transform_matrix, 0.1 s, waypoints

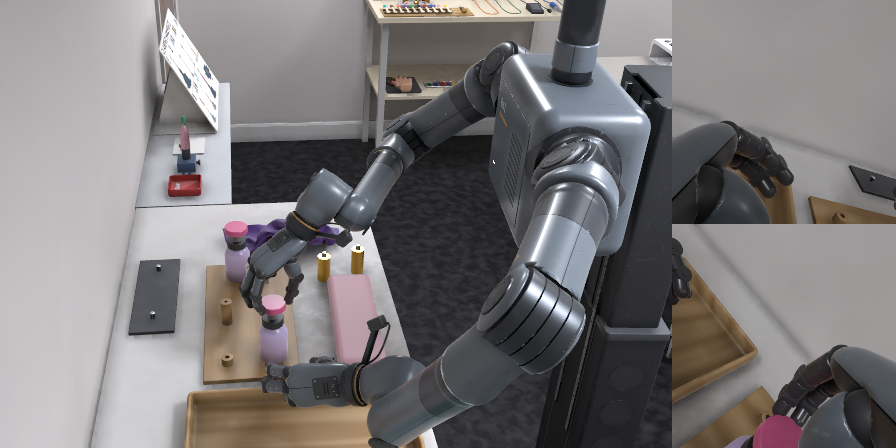R 514 0 142, 1 0 -100, 91 42 1, 39, tips 16 19 123, 26 74 124, 6 77 124, -14 43 56. L 473 168 133, 30 -81 -50, -94 -34 0, 56, tips 17 -10 124, 27 -82 125, 6 -83 124, -13 -40 67. Base. Camera 439 1154 1002, -2 -86 -51, -100 1 2
right matrix: -0.423 0.906 0.008 0.514 0.906 0.423 -0.005 0.000 -0.008 0.006 -1.000 0.142; gripper: 0.039; thumb: 0.016 0.019 0.123; index: 0.026 0.074 0.124; middle: 0.006 0.077 0.124; ring: -0.014 0.043 0.056
left matrix: 0.175 -0.939 0.296 0.473 -0.473 -0.344 -0.811 0.168 0.864 0.002 -0.504 0.133; gripper: 0.056; thumb: 0.017 -0.010 0.124; index: 0.027 -0.082 0.125; middle: 0.006 -0.083 0.124; ring: -0.013 -0.040 0.067
base: 0.000 0.000 0.000

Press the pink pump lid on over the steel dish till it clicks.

right matrix: -0.423 0.906 0.001 0.514 0.906 0.423 0.000 -0.001 -0.001 0.001 -1.000 0.132; gripper: 0.024; thumb: 0.020 0.051 0.113; index: 0.025 0.058 0.121; middle: 0.006 0.059 0.119; ring: -0.013 0.042 0.056
left matrix: 0.175 -0.939 0.296 0.473 -0.472 -0.344 -0.812 0.168 0.864 0.002 -0.503 0.133; index: 0.027 -0.083 0.125
